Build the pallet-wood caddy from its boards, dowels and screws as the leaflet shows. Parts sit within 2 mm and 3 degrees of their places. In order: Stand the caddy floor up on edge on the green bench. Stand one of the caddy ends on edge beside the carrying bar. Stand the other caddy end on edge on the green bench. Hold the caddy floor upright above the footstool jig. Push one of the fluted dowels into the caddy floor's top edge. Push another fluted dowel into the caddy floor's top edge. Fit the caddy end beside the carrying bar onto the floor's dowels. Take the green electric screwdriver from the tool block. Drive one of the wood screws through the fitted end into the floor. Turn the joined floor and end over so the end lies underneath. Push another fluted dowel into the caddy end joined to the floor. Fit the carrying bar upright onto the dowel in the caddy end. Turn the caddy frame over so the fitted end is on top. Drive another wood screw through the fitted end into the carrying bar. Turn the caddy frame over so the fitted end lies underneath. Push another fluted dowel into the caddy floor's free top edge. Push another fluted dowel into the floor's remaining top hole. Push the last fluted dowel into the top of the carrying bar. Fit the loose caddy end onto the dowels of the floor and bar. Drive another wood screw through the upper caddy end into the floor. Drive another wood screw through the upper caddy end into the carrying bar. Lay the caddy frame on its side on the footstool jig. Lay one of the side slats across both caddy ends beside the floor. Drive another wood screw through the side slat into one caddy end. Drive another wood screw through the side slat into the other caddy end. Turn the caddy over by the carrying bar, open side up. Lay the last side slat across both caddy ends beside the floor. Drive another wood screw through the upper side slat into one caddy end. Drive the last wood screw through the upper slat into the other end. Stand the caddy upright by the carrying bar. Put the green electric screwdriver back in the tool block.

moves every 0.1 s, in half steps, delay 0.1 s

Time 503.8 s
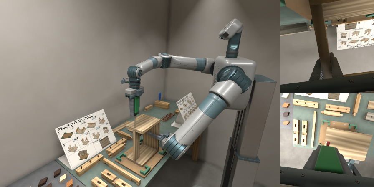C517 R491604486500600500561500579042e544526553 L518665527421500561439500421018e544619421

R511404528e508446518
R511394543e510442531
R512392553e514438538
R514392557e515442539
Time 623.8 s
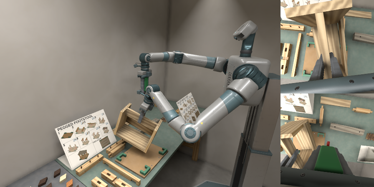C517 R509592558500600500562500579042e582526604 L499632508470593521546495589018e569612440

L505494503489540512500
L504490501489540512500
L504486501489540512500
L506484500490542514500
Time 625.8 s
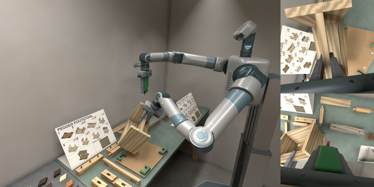C517 R509592558500600500562500579042e582526604 L502633506452580536583555488018e574604410

L515520493499528536500
L515526493499526538500
L517536493500522540500
L517546493500520540500
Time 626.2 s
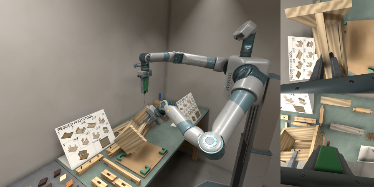C517 R509592558500600500562500579042e582526604 L504638505443571542568569476018e580605403

L517556495502520539500
L515562493503518537500
L515558493503512530500
L513550496503508522500
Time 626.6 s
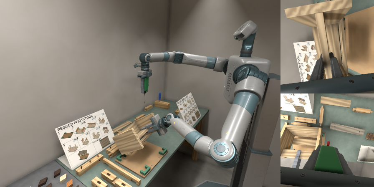C517 R509592558500600500562500579042e582526604 L506651504434555550546583469018e594612396

L510536499
L504524501
L503512501
L503504501
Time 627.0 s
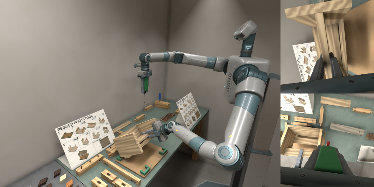C517 R509592558500600500562500579042e582526604 L506657503433553552543585468018e598615397

hold
hold
L503498501
hold
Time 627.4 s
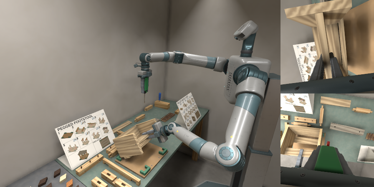C517 R509592558500600500562500579042e582526604 L507657503432552552542585469018e599615397

hold
L504492501500500500500
hold
hold
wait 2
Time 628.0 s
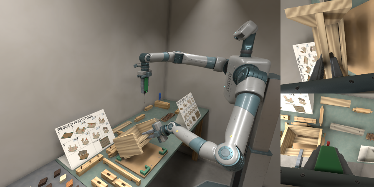C517 R509593558500600500562500579042e582526604 L506657503433553552542585468018e598615397

L503498501501500502535
hold
L504502501
hold
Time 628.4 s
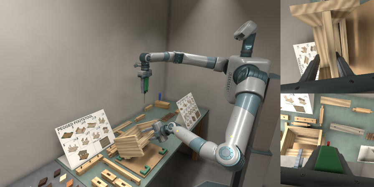C517 R509592558500600500562500579042e582526604 L507657503432552552542585469053e598615397

hold
L503502501501500502500
L504506501
L510512497
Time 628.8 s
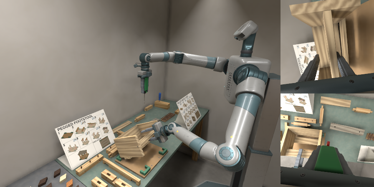C517 R509592558500600500562500579042e582526604 L506658503432551552541586469053e599616397

L516518491501500502500
L524528484
L529534480499498503500
L531538480
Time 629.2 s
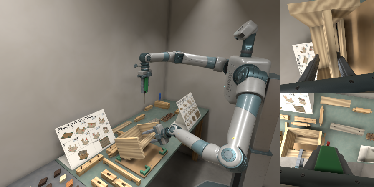C517 R509592558500600500562500579042e582526604 L509662501432551552540586469053e604618396

L532538481
L530536482
L526534483
L525534486
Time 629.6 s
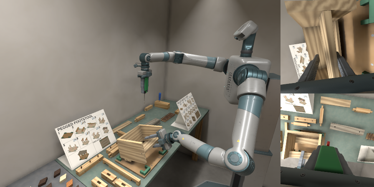C517 R509592558500600500562500579042e582526604 L514669498431550552540586469053e610620395

L521532487
L518526490
L515522493
L511520494
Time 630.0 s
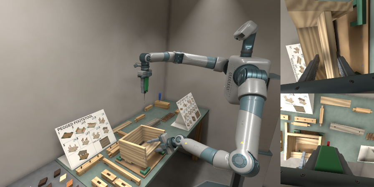C517 R509592558500600500562500579042e582526604 L517675495431550552540586469053e615622395

L511518494
L511518494
L510514497
L508512498
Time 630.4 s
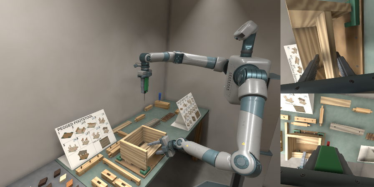C517 R509592558500600500562500579042e582526604 L518679494431550552540586469053e617623395

L506506498
L506504498
hold
hold
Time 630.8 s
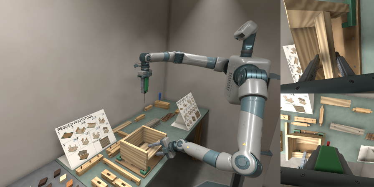C517 R509592558500600500562500579042e582526604 L519680494431550552540586469053e617624395

hold
hold
R513486500 L511492494
R522474495 L522484489
R537454490 L538472475
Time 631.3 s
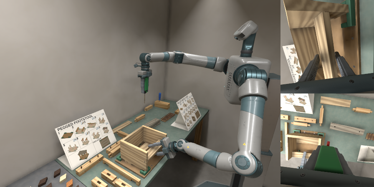C517 R510591558500600500562500578042e582526605 L520680493431551552540586469053e618623394

R551438484 L552462465
R559428481 L559452456
R559426481 L562448451
R550440486 L551442448
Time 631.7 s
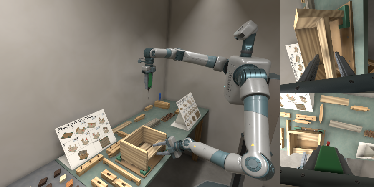C517 R519580555499600500562500579042e585519609 L529673486431551551540586469053e625617385

R537456490 L534436443
R522476495 L512428439
L498422435
L490416434
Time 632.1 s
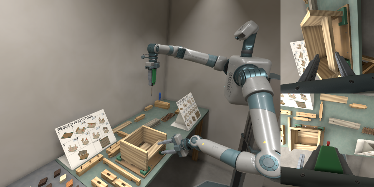C517 R523575553500600500562500578042e586517610 L533663477431551551540586469053e627609376

L487416433
R505494503 L488416435
R505494503e501494497 L489422438
L493438452
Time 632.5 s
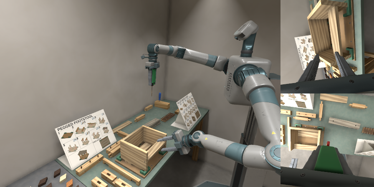C517 R523575553500600500562500578042e586516611 L530647463431551552540586469053e624587363

L496456468
L499474484
L500486494
hold
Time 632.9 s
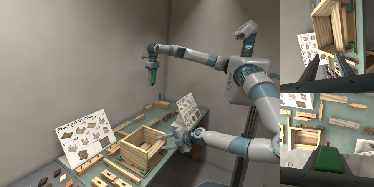C517 R523575554500600500562500578042e586516611 L529642459431551552540586469053e623579360

hold
hold
hold
L504498499
R504496501
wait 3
B504499497
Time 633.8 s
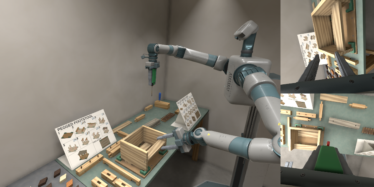C517 R523575553500600500562500578042e586515611 L529642459431551552540586469053e624579359

B512498492
B521496486
R496500508 L497500505 B529494480
B536492475
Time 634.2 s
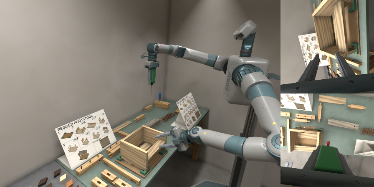C517 R521574558499600501564500577042e584516615 L525641464432550553539586469053e616579363

R500498506498502501500 B542491471
B547490467
B551488465
B553488463
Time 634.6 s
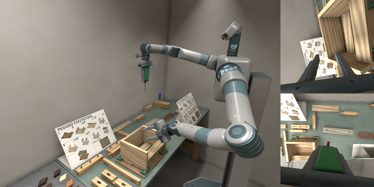C517 R509575582500600500571500571042e579516632 L505642487437551559537586465053e588579378

B554488462
B553488462
B552488464
B548489466
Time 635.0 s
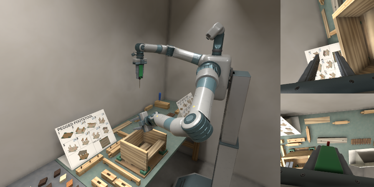C517 R497575617500600500579500561042e572516661 L481642523445551566532586461053e547579408

B544490469
B538492473
B532493478
B524495483
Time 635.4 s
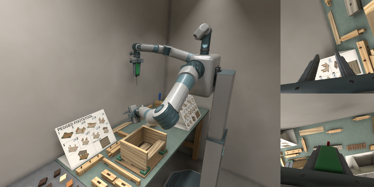C517 R491575643499600500584501554042e570515678 L468642551451551571528586458053e524579428

B516497489
hold
hold
hold
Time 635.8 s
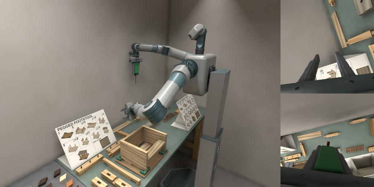C517 R490575651500600500585501552042e570515683 L463642560453551572527586457053e519578433

hold
hold
hold
hold
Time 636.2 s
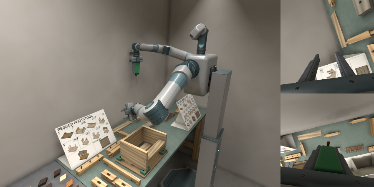C517 R491575649499600500585500552042e570516682 L464641558453551572527586457053e518579433

hold
hold
R506494498 L498490504502496499540
L487484513505490496540
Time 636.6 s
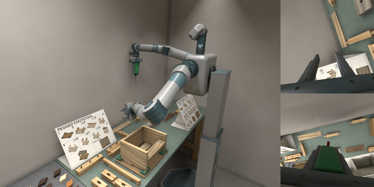C517 R490575650499600500585500552042e569515682 L464642559453551572527586457058e518579433

L471472528510480493524
L457464536513470487500
L452456542516464485500
L450454543518462484500
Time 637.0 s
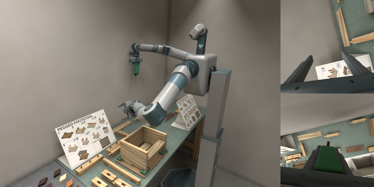C517 R490575650499600500585500552042e569516682 L458637563446549568537587467098e517587438

L450454543518462484500
L452456542518462484500
L453458541516462485500
L455460540516462485500
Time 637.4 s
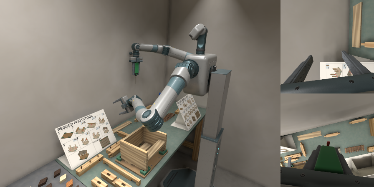C517 R490575650499600500585500552042e569516682 L450631570437548561550585483098e516598447

L456462539516462485500
L460464536519462485500
L464468535519462485500
L467472533519462485500
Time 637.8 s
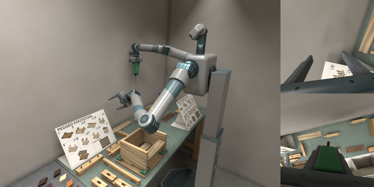C517 R490575650499600500585500552042e569516682 L441625577429549551559581504098e513611463

L472476532516462485500
L476478531516464485500
L480482530518464484500
L482486526519462485500
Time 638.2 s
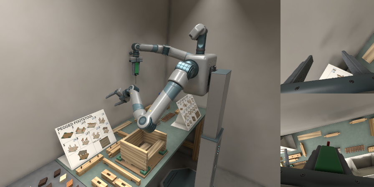C517 R490575650499600500585500552042e569515682 L435620583423552538563572529098e511622486

L488492524519462485500
L493496523518462484500
L499500521519462483500
L502504519519462483500
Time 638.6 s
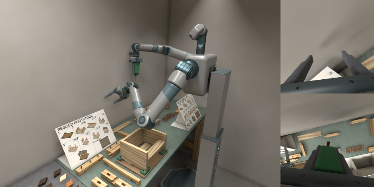C517 R490575650499600500585500552042e569515682 L432619587421555528561563549098e511626500

L508510517519464485500
L511514514519464485500
L514518512519466485500
L519522511518466484500
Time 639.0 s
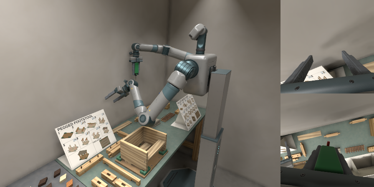C517 R490575650499600500585500552042e569515682 L433622590422561516552548570098e515631518

L522528509518466484500
L525530509518466484500
L526534508518466484500
R504496499 L529536508517466482500
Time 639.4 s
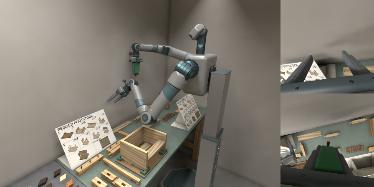C517 R490575650499600500585500552042e569515682 L435626592426566509542536583098e519633526

L530538507517466482500
L532540506517466482500
L534542504517466482500
L535544506517468482500
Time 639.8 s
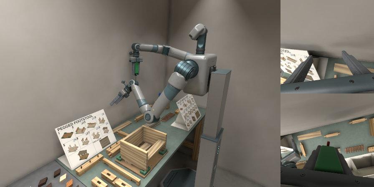C517 R490575650499600500585500552042e569515682 L441634593433574501525522594098e527635538

L532546506517466482500
L532548506517466482500
L530548507515466481500
L532548508515466481500
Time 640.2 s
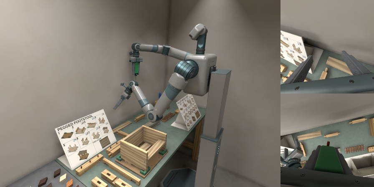C517 R490575650499600500585500552042e569515682 L446643594442581496507510599098e533636546

L530546510517466479500
L529546511515466481500
L527546512514466479500
L525546513514464479500
